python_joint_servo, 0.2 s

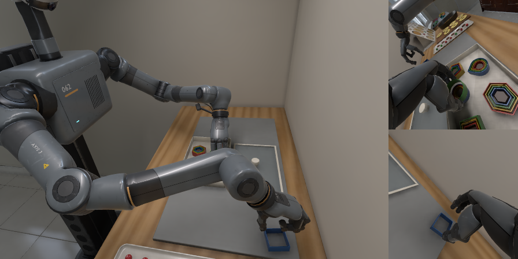R joints 51 34 -37 65 47 -58 13, 760 -215 87, 0 0 -100, 97 26 0, 61, tips 16 8 124, 27 85 125, 6 85 125, -13 40 66. L joints 33 36 -31 99 73 -78 -40, 559 90 65, 0 0 -100, -13 99 0, 53, tips 16 -12 124, 27 -81 124, 6 -81 125, -13 -42 57. Torso joints 666. Base. Camera 671 -593 606, -23 82 -53, 97 22 -9
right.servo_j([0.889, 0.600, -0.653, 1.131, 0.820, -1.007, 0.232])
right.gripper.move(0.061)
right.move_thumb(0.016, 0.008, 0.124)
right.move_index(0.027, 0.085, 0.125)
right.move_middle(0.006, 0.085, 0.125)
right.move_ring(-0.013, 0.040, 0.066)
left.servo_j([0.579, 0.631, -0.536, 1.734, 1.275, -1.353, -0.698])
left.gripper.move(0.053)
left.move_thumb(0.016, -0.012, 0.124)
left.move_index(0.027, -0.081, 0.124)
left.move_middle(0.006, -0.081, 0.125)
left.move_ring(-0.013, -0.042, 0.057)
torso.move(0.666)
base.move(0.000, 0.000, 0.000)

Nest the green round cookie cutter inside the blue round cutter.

right.servo_j([0.889, 0.602, -0.652, 1.132, 0.821, -1.009, 0.231])
right.move_thumb(0.016, 0.007, 0.124)
right.move_middle(0.006, 0.086, 0.125)
left.servo_j([0.572, 0.625, -0.543, 1.719, 1.270, -1.337, -0.720])
left.gripper.move(0.038)
left.move_thumb(0.017, -0.024, 0.123)
left.move_index(0.026, -0.075, 0.124)
left.move_middle(0.006, -0.075, 0.124)
left.move_ring(-0.013, -0.041, 0.057)
